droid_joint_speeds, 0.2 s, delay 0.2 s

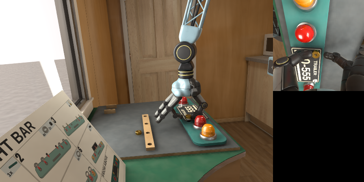R joints -16 35 -9 130 19 16 -24, 536 71 43, 0 1 -100, 97 25 0, 32, tips 0 -30 158, 30 125 157, 0 25 159, -30 124 157. Torso joints 592. Base. Camera 549 848 381, 24 -94 -26, -97 -22 -9

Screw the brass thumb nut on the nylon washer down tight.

[0.14, -0.01, 0.03, 0.06, -0.03, -0.05, -0.09, 0.81, 0.000, -0.001, 0.004, 0.000, 0.000, 0.000, 0.000, 0.000, 0.000, 0.000, 0.000, 0.000, 0.000, 0.000, 0.000, 0.00]
